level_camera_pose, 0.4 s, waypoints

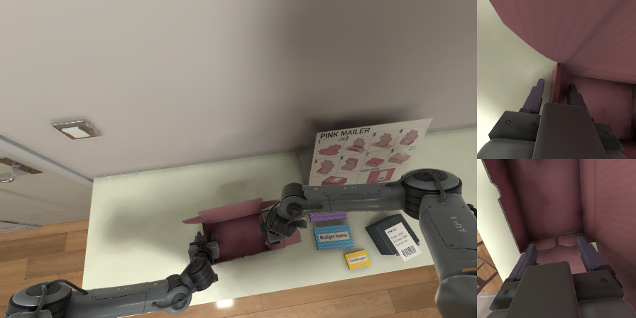R 102 849 73, -11 99 -1, -22 -1 98, 81. L -119 885 56, -5 83 56, 98 -6 17, 47. Base. Head -12 68. Camera 928, 0 92 38, 100 0 0
R525712268489599499478499598081 L470721264495583556598494517047 B500500500 E500500

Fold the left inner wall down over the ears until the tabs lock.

R526714268490599499478498598082 L468724263473581552595513530013
